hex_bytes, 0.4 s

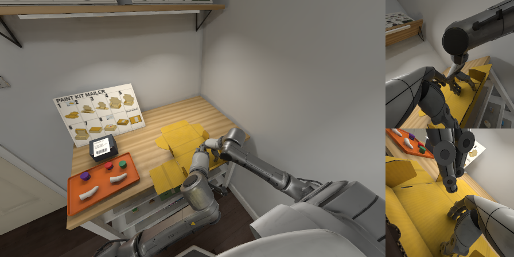R 88 639 465, 0 100 0, -77 1 63, 64, tips 12 11 134, 25 91 135, 6 92 135, -11 92 131. L 48 551 353, 6 92 39, -9 40 -91, 104, tips 9 10 133, 25 -111 135, 7 -112 135, -11 -113 132. Base. Camera 1458, 0 67 74, 100 0 0

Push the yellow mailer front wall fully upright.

8018068018008008005078008008008007F780C8008008008008008006FD7B8A1765874D615000800800800800800800800800800800800800800800800
